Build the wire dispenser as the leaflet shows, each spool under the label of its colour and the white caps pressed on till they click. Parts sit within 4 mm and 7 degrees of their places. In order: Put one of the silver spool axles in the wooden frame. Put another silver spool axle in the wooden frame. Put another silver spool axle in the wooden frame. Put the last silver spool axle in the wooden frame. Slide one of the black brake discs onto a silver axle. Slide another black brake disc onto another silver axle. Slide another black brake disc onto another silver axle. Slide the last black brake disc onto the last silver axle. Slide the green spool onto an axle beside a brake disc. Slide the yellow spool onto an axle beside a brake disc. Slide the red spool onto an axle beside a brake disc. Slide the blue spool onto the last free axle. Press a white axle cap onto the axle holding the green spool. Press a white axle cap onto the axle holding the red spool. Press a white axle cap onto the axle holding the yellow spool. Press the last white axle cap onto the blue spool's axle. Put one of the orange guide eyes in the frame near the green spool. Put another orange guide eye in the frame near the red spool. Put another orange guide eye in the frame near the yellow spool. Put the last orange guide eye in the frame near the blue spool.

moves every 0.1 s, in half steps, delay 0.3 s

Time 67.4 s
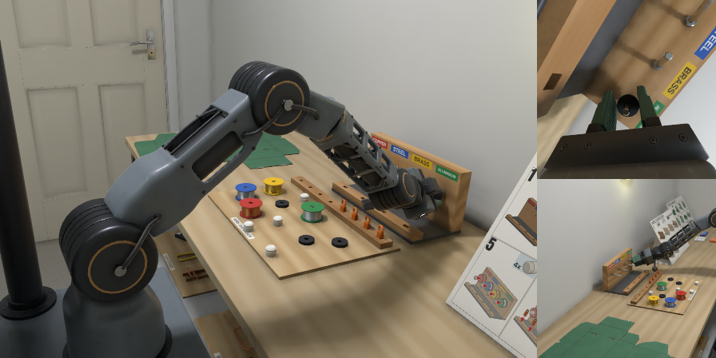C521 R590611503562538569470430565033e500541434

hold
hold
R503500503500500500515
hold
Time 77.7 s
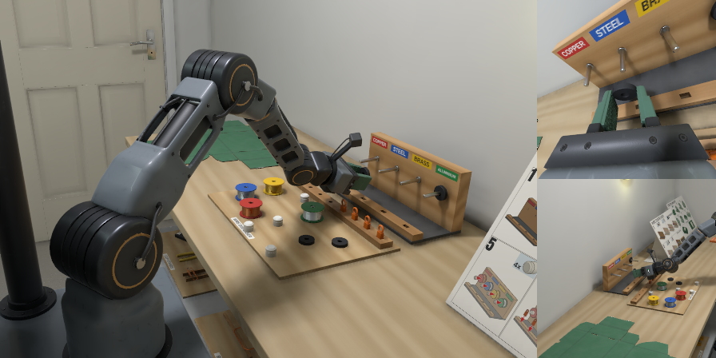C521 R558611530581534548541525412032e481539453

hold
hold
R510500504
R518500508
R524500512
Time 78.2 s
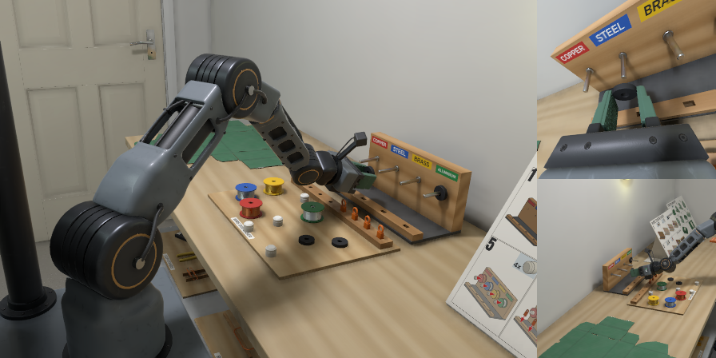C521 R560611531581534548542525413032e482541454

R528500514
R532500515
R535500516
R540498518
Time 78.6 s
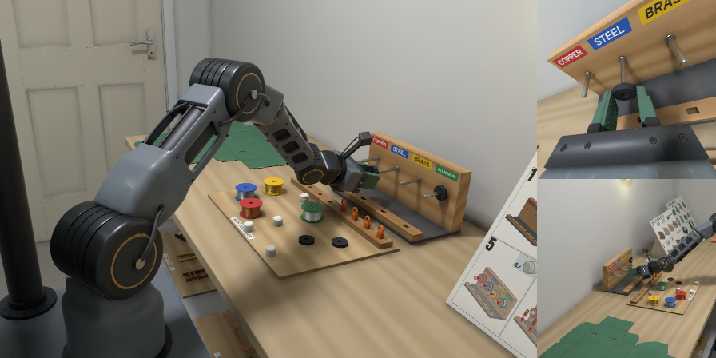C521 R564611533581534548542525413032e484543455

R542500517
R534500514
R526500511
R516498506
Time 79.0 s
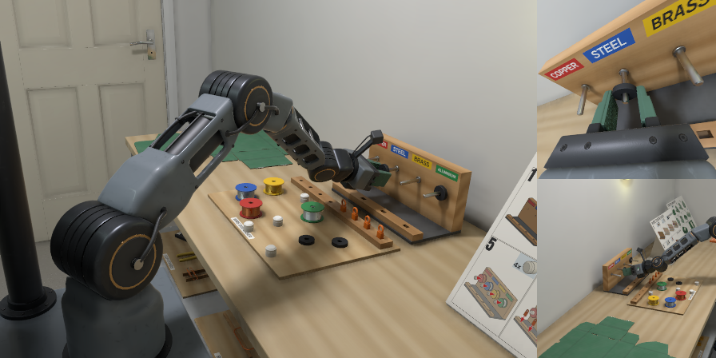C521 R571611537581534548542525413032e487548456

R508500503500502500500
hold
hold
hold
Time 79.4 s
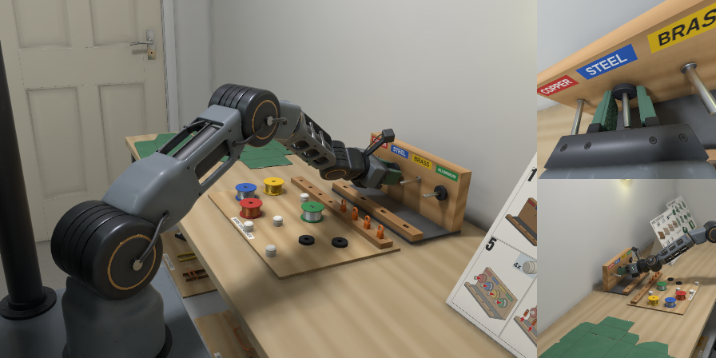C521 R577611539581534548542525413032e490554458

R500500500500500500516
hold
hold
hold
hold
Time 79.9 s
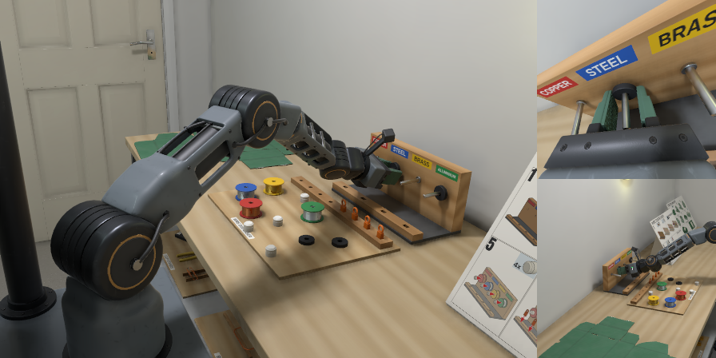C521 R578611539581534547541525412032e490554458

hold
R494500496
R483500490
R471496482501506502500
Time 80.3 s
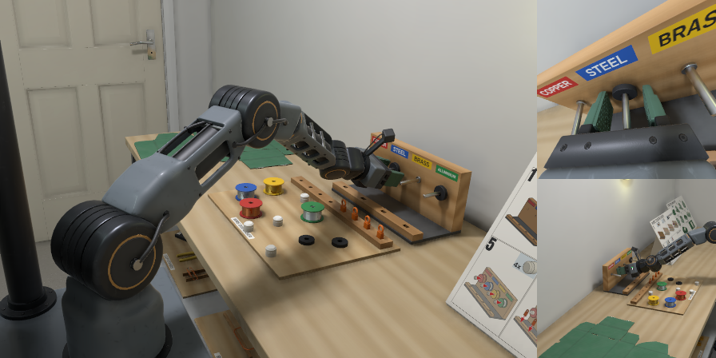C521 R578611540581534547541525412048e490554458

R462492471500516504500
R456490462499524509500
R457490455498530512500
R460492452496534512500
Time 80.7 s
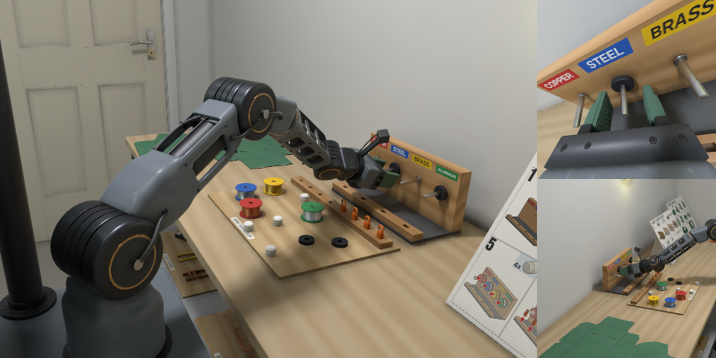C521 R573611536583534545538526411048e488550457

R460492452497536514500
R460494452497538514500
R460496452497538514500
R460498452497536514500
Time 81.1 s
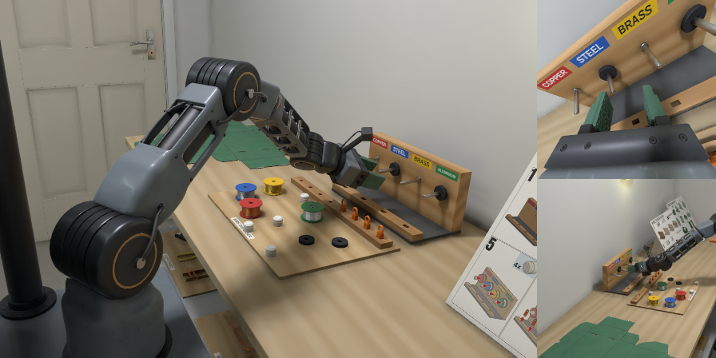C521 R564608527588541525515527405048e482542455

R460498452499536513500
R460500452499536513500
R460500452497536514500
R459502450497538514500
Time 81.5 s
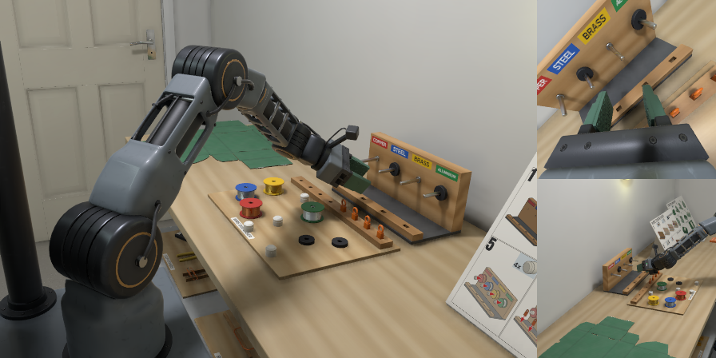C521 R556607516587550502487526404048e476537454

R458502452497538514500
R457504453498536516500
R458506452498536516500
R458508451497536514500
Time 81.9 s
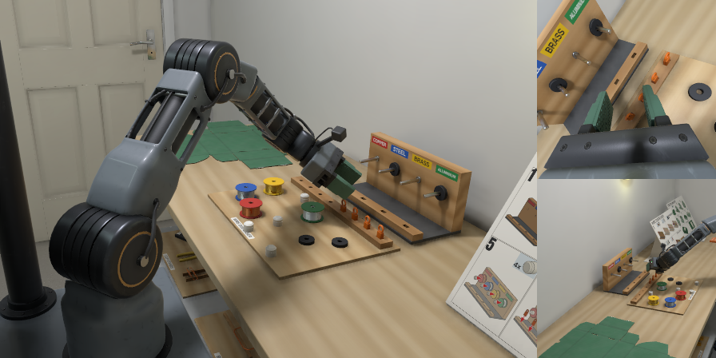C521 R547607506579557478460522411048e473535453

R456510451497536514500
R457512453498536516500
R457516453498536516500
R457518453497536514500
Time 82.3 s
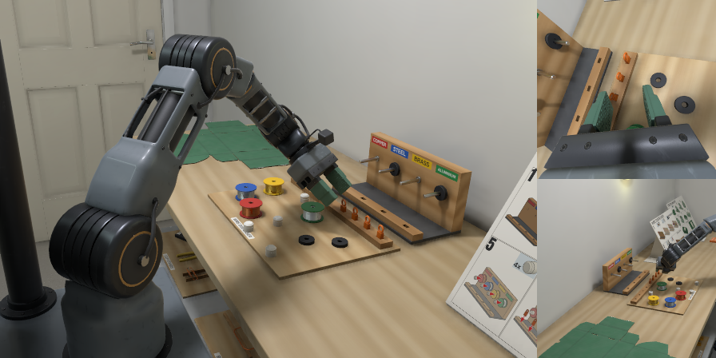C521 R538608496565564459436516424048e472533452

R457520455497534514500
R461524460497530514500
R467526468498526512500
R476526480499518507500
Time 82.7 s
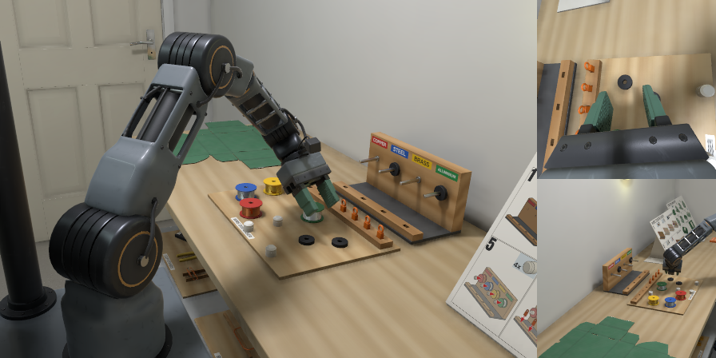C521 R529611485545569443418507443048e472532451

R489526489500510504500
R496522495
R499514498
R500506500
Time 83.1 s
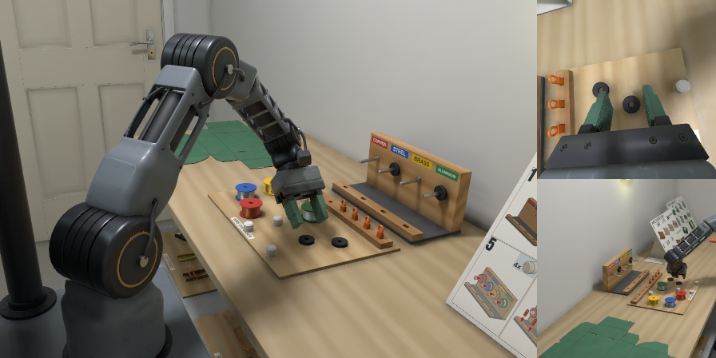C521 R523617480531571436410501457048e473532451

hold
hold
hold
R502512499
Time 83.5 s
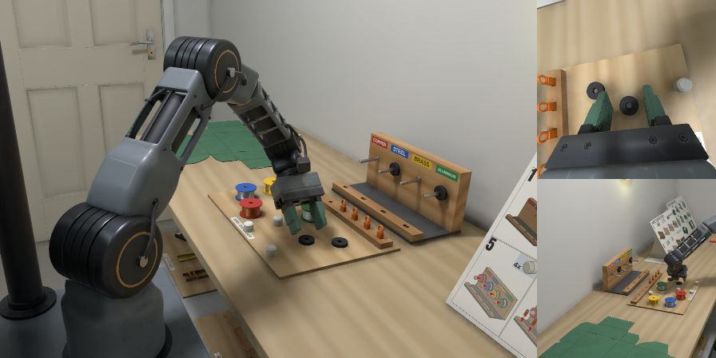C521 R523620479529571436409500458048e474534452

R502522499501498502500
R502526499
R500522500
R500514500
R500508500
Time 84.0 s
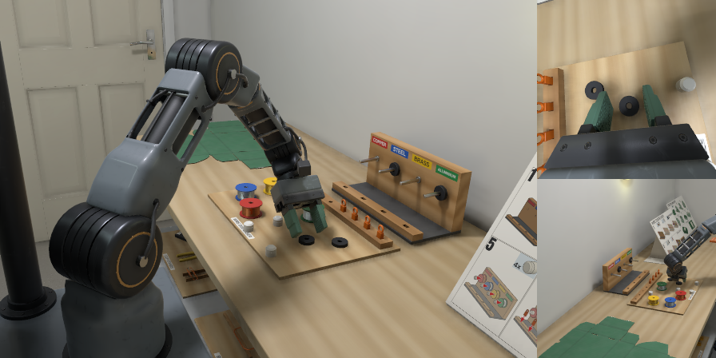C521 R523622479530572437409500458048e474535453

hold
hold
R500506500500500500460
R500506500500500500460
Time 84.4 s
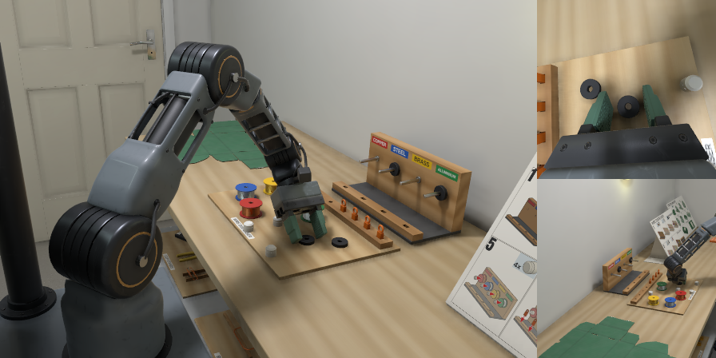C521 R523625479530572437410500457048e475536454

R500506500500500500460
R502506499500500500460
R502506499500500500465
hold
R503498501
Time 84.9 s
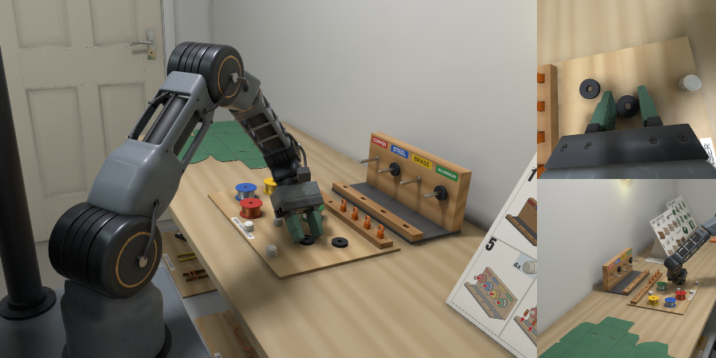C521 R523625479530571437410500457032e475536454

R504484500502500499500
R508472503507504495500
R513470510513508490500
R520474518520514485500
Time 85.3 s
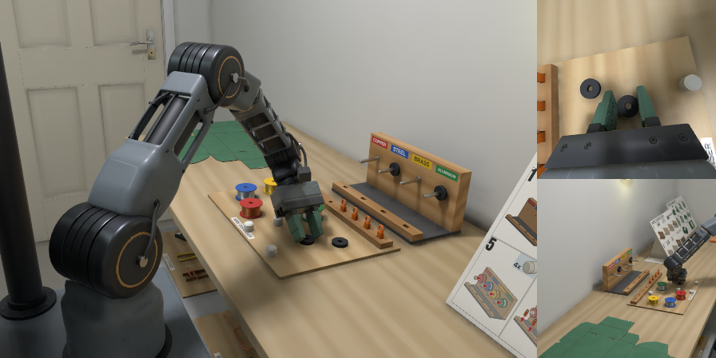C521 R523624479530571437410500457032e475536454

R524476522525516483500
R527478523528516479500
R528480521528516479500
R529482523528518479500
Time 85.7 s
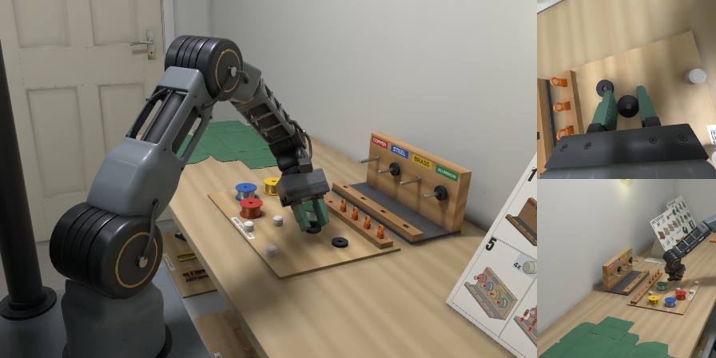C521 R526618482531576443407512465032e475533451

R529484523528518479500
R529486523528516479500
R529486523528516479500
R529486523528518479500
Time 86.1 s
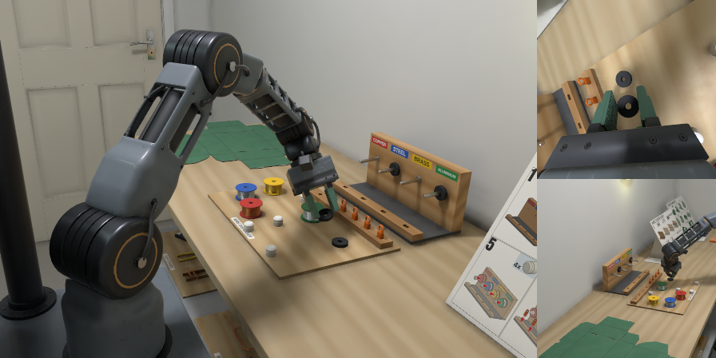C521 R532614487537582455407532482032e475531448

R529488523528518479500
R529490523528516479500
R529490523528516479500
R529492523530518479500
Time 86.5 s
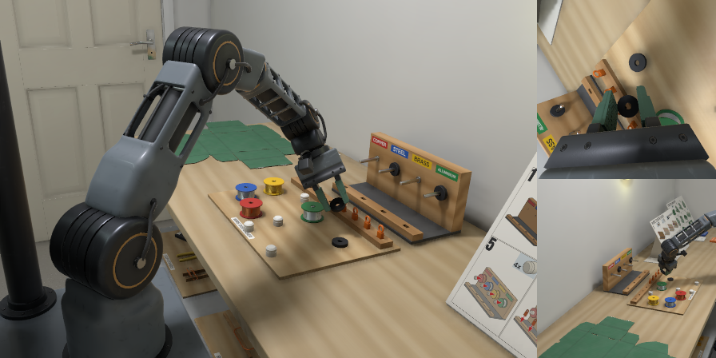C521 R539611492544583468412548502032e475529446

R531492522530518479500
R530494520528518479500
R530496520528516479500
R531498522528516479500
